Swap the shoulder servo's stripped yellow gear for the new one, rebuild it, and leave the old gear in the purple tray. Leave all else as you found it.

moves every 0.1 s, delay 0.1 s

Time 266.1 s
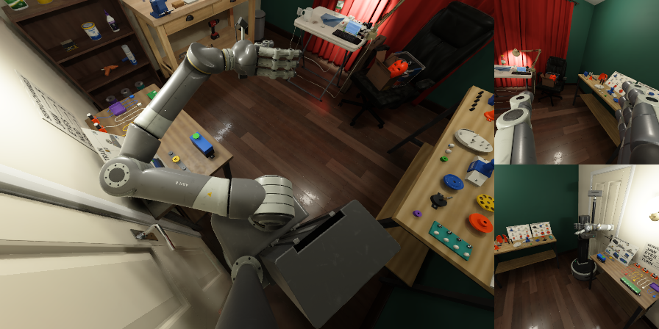C563 R529585407594509533534485407152t500408676i530590678m500590678r470590678e420602298

hold
B504500496
B512500486
B517500480
B513500485
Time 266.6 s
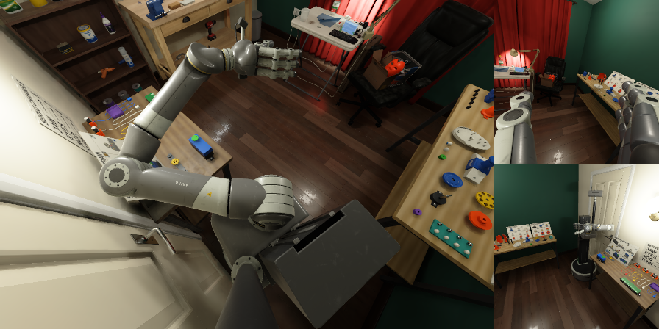C563 R529585407594509533535485407152t500408676i530590678m500590678r470590678e421602297

hold
B501500499
B501500499
B503500497
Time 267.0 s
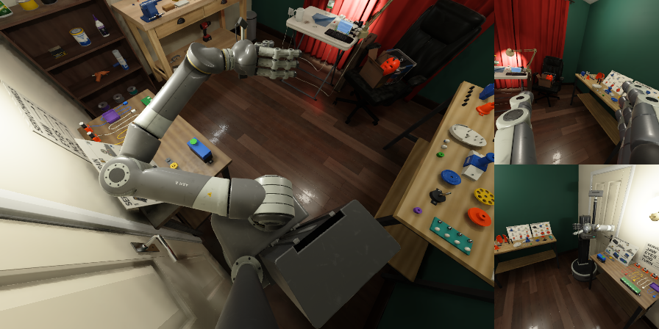C563 R528585407594509533534485407152t500408676i530590678m500590678r470590678e420602299

B504500496
B505500495
B505500494
B506500493
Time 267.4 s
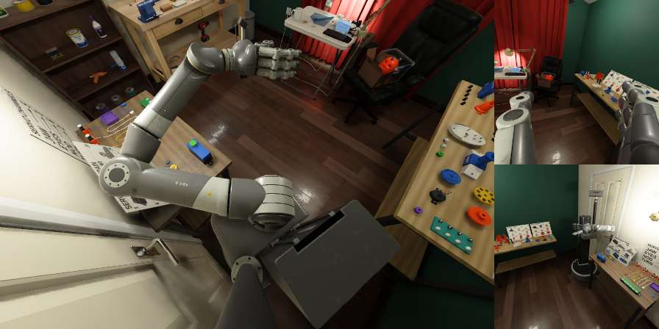C563 R529585407594509533534485407152t500408676i530590678m500590678r470590678e420602298

B507500492
B508500491
B508500491
B508500491
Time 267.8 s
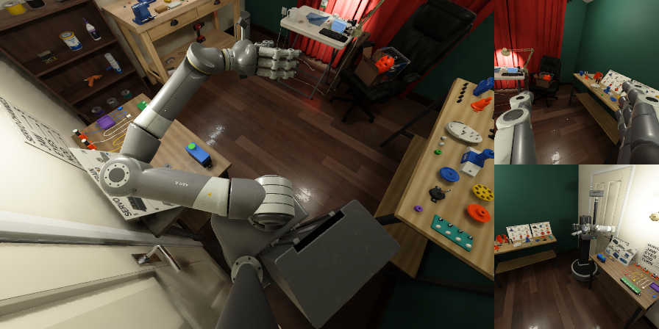C563 R529585407594509533535485407152t500408676i530590678m500590678r470590678e421602298

B509500490
B510500489
B510500488
B510500488
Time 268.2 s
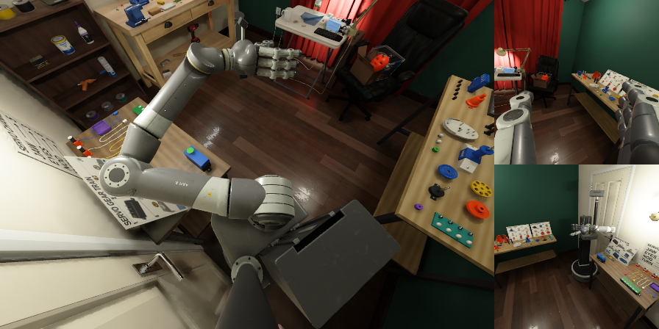C563 R529585407594509533535485407152t500408676i530590678m500590678r470590678e421602297

B510500489
B511500489
B511500488
B510500488
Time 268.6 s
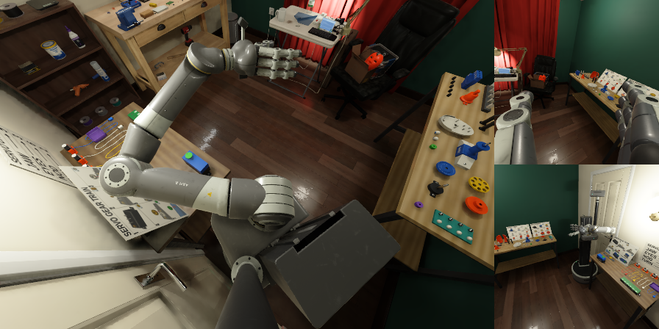C563 R529585407594509533535485407152t500408676i530590678m500590678r470590678e421602297

B510500488
B510500489
B510500489
B510500489
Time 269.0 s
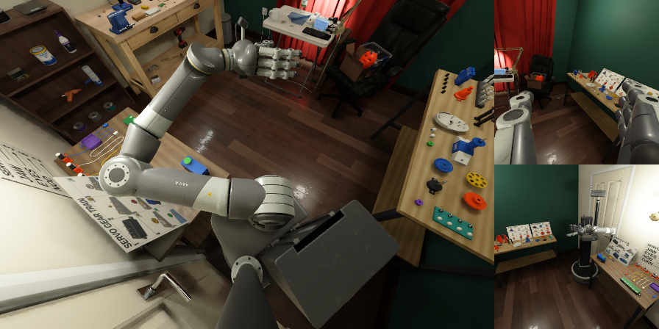C563 R529585407594509533535485407152t500408676i530590678m500590678r470590678e421602297

B509500490
B508500491
B508500491
B507500492
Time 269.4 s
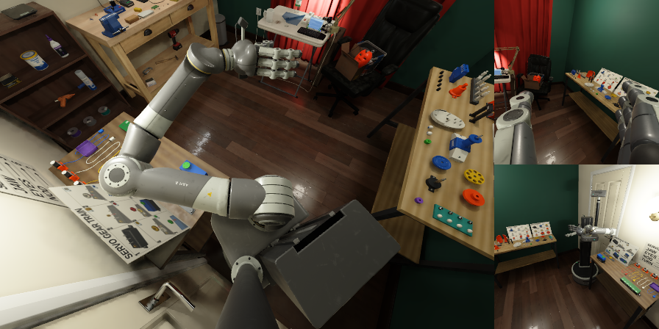C563 R529585407594509533534485407152t500408676i530590678m500590678r470590678e421602298

B506500493
B506500494
B505500494
B504500495
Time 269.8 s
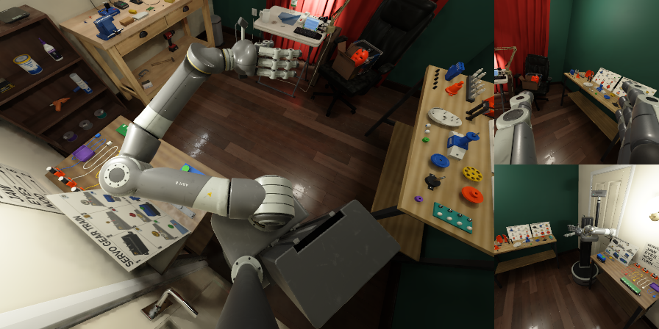C563 R529585407594509533534485407152t500408676i530590678m500590678r470590678e420602298

B503500496
B503500498
B502500499
hold
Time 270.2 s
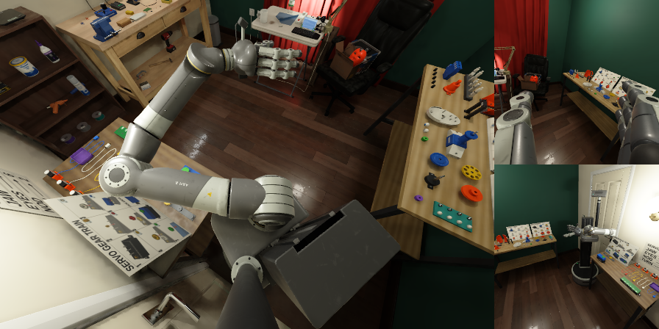C563 R529585407594509533534485407152t500408676i530590678m500590678r470590678e420602298

hold
hold
hold
hold
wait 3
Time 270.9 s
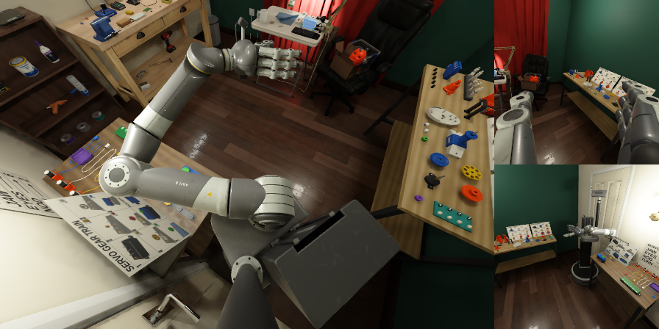C563 R529585407594509533534485407152t500408676i530590678m500590678r470590678e420602298

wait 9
B499500499
B491500490
B478501473
R504499498 B464501456
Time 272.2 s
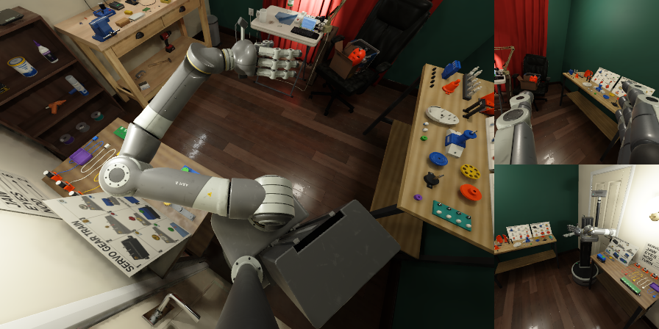C563 R529585407594509533534484407152t500408676i530590678m500590678r470590678e421602298

B454502447
B451502442
B454502445
B462502455
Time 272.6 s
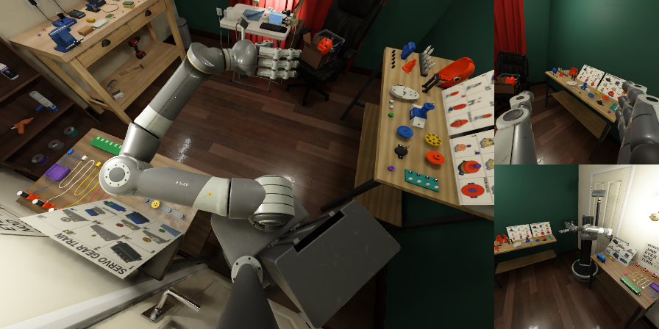C563 R529585407594510533534485407152t500408676i530590678m500590678r470590678e420602299

B475501471
B490500490
R496501502
hold
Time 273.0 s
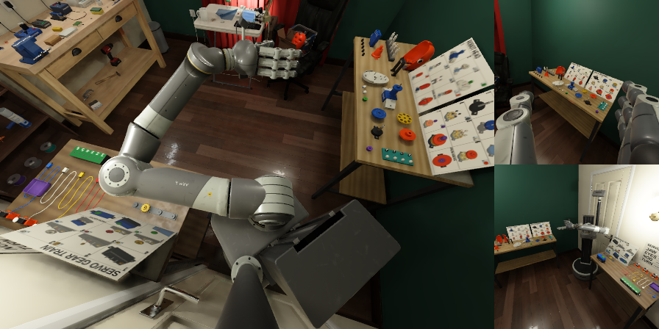C563 R529585407594510534535485407152t500408676i530590678m500590678r470590678e420602299

hold
hold
B500500498
B500500491
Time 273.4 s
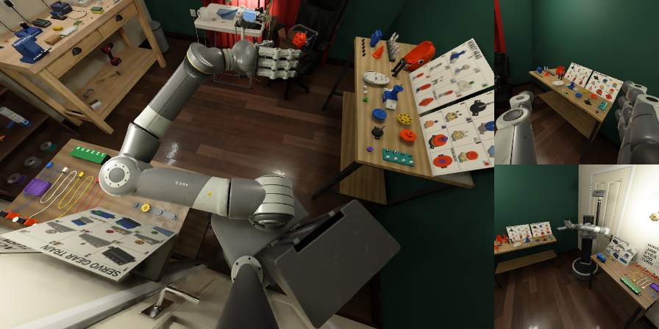C563 R529585407594509533535485407152t500408676i530590678m500590678r470590678e420602299

R500500500 B500500481
B500500472
R501500501 B500500465
B500500457
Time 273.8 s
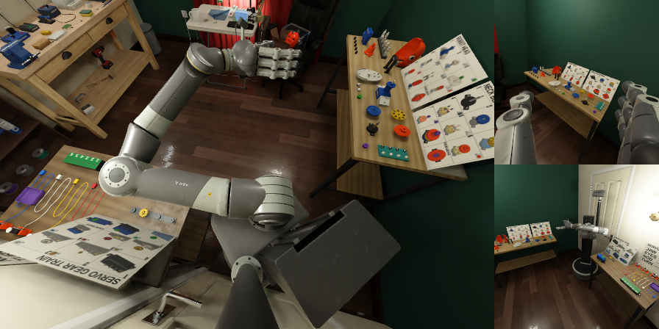C563 R528585407594509533534485407152t500408676i530590678m500590678r470590678e420603298

B500500449
R501500500 B500500443
B500500437
R501500500 B500500432
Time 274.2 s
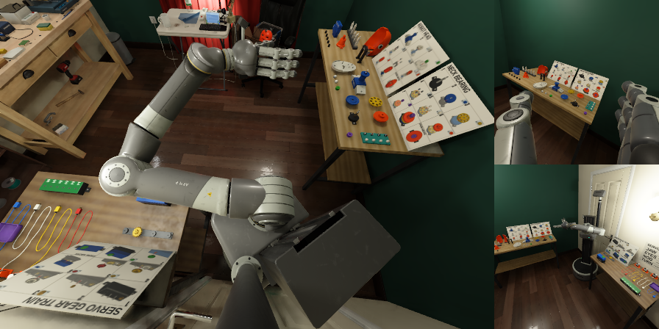C563 R529585407594509533534485407152t500408676i530590678m500590678r470590678e420602299

B500500427
B500500424
B500500422
B500500421
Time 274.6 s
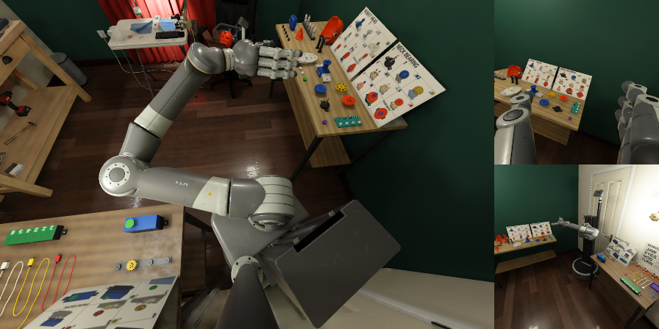C563 R529585407594509533534485407152t500408676i530590678m500590678r470590678e421602299

B500500421
R501500500 B500500422
B500500423
B500500426
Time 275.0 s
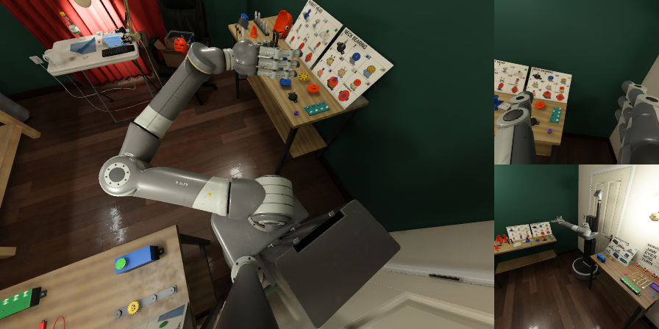C563 R529585407594509533534485407152t500408676i530590678m500590678r470590678e421602299

B500500430
B500500435
B500500440
R499500500 B500500447
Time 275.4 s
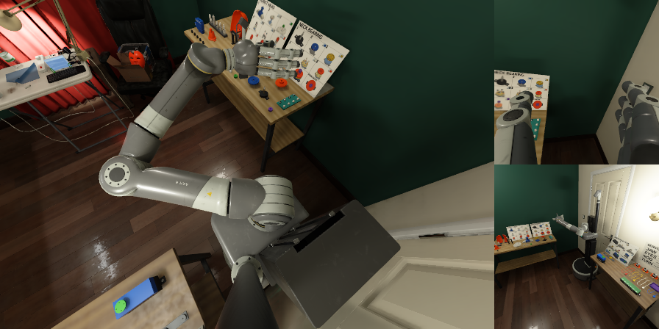C563 R529585407594510533534485407152t500408676i530590678m500590678r470590678e420602299

B500500454
B500500461
B500500469
B500500478
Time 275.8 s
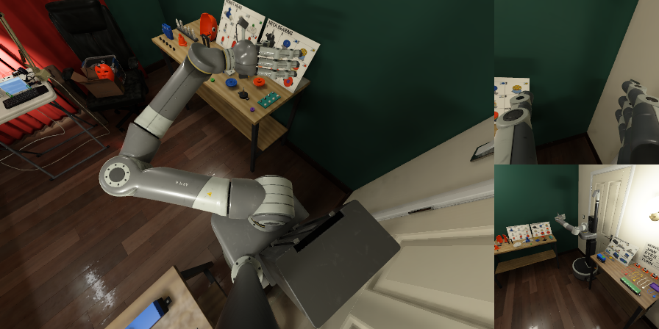C563 R529585407594510533534485407152t500408676i530590678m500590678r470590678e420602299

R499500499 B500500487
hold
B503500502
B507500508
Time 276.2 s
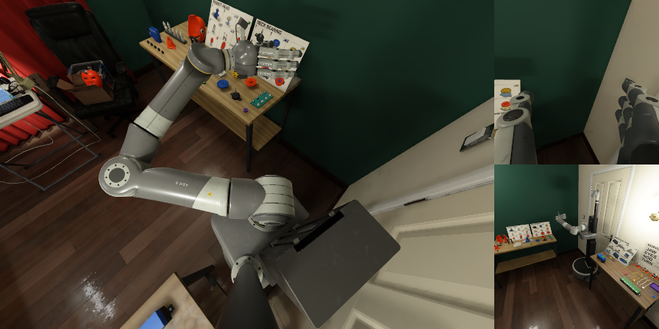C563 R529585407594509533535485407152t500408676i530590678m500590678r470590678e420603298

B511500514
R499500501 B515500519
B519501523
R499500501 B523501528
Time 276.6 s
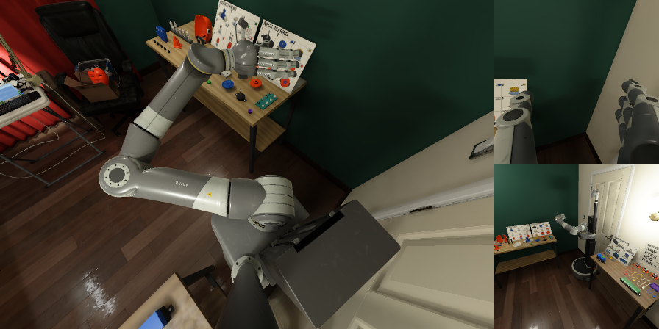C563 R529585407594509533535485407152t500408676i530590678m500590678r470590678e420603299

B527501532
R499500500 B531501536
B535501541
B539502546
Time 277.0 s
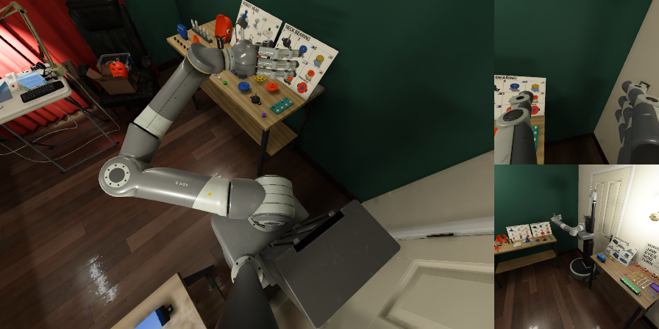C563 R528585407594510533535485407152t500408676i530590678m500590678r470590678e420603298

B543502551
B546502553
B549503557
R499500500 B552503562
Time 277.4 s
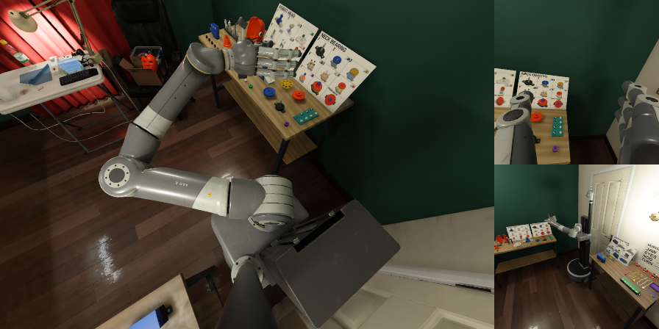C563 R528585407594510533535485407152t500408676i530590678m500590678r470590678e420603298

B554504564
B557504567
B560504569
B561504572
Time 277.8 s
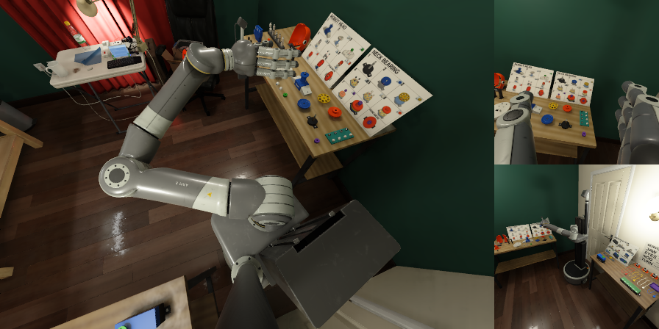C563 R528585407594510533535485407152t500408676i530590678m500590678r470590678e420603298

B563505575
B565505577
R499500500500499500500 B567505578
B568505579
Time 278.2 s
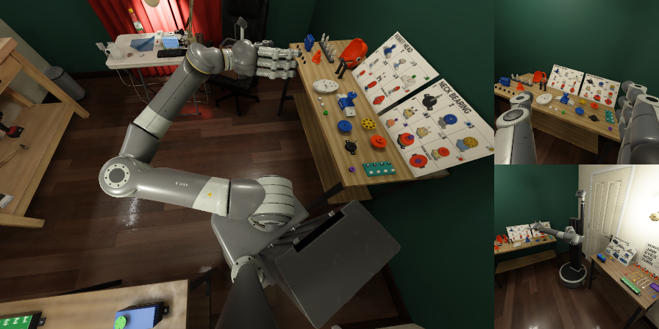C563 R528585407594510533535485407152t500408676i530590678m500590678r470590678e420603298

B569506581
B570506583
B570506582
B570506581
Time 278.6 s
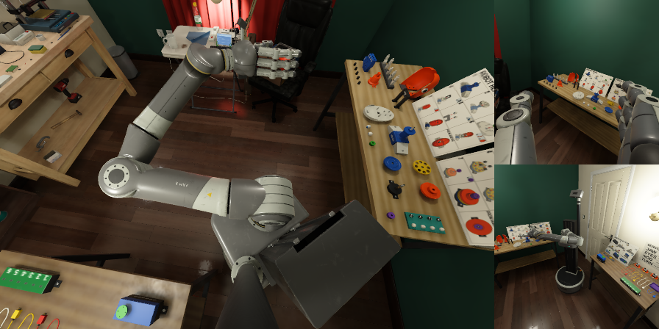C563 R528585407594510534535485408152t500408676i530590678m500590678r470590678e420602298

B570506581
B570506582
B569506581
B568506579
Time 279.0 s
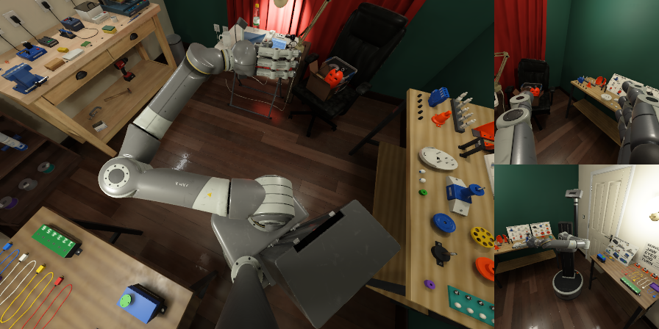C563 R528585407594510534535485408152t500408676i530590678m500590678r470590678e420602298

B567506578
B566506576
B564505573
B562505569
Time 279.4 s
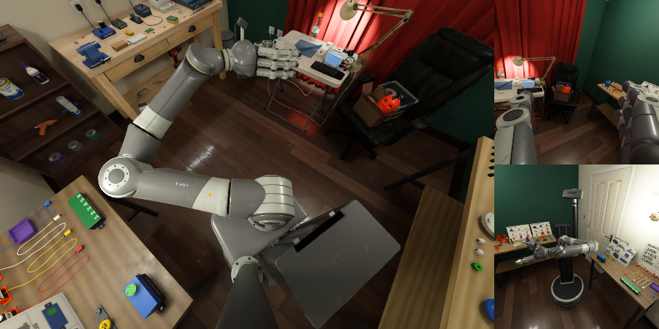C563 R528585407594510534535485408152t500408676i530590678m500590678r470590678e420603298

B560505568
B558504564
B556504561
B553503559
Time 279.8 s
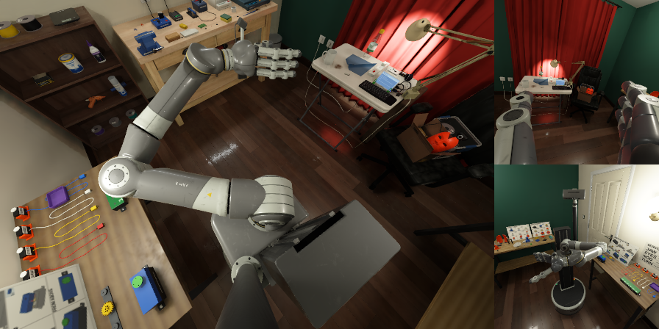C563 R528585407594510534535485408152t500408676i530590678m500590678r470590678e420602298

B549503554
B546503551
B543502547
R501500500 B540502542
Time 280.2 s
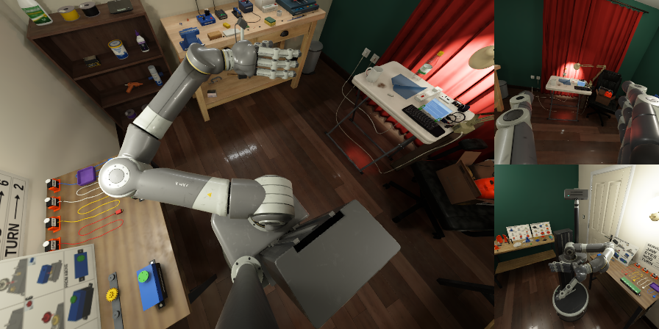C563 R528585407594510534535485408152t500408676i530590678m500590678r470590678e420603298

B537501539
B533501534
B528501531
B525501526
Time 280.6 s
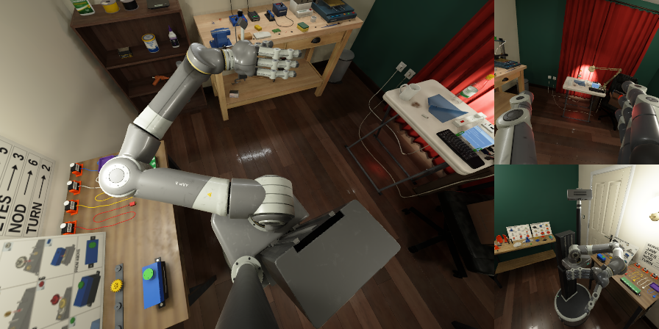C563 R528585407594510534535485408152t500408676i530590678m500590678r470590678e421603298

B521500521
R501500500 B517500516
R502500499500501500500 B513500514
R502499499 B508500510
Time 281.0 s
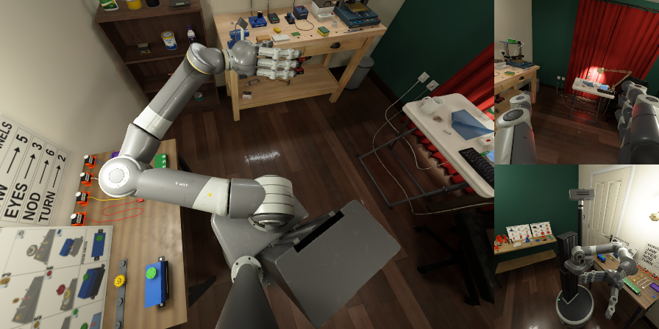C563 R528585407594510534535485408152t500408676i530590678m500590678r470590678e421603298

B504500506
B501500505
B500500510
B500500519
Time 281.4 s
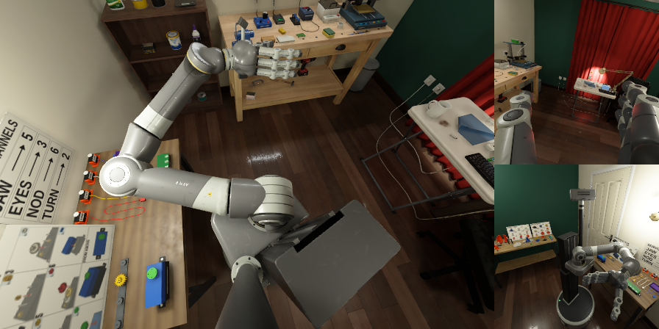C563 R529585407594509533534485407152t500408676i530590678m500590678r470590678e420603299

R498500500 B500500528
B500500535
B499500542
B499500548
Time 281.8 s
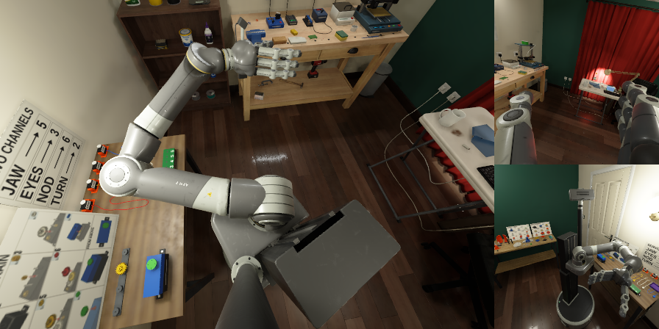C563 R528585407594509533534485407152t500408676i530590678m500590678r470590678e420603298

B500500555
R499500499500499500500 B500500561
R499500500 B500500566
B499500570
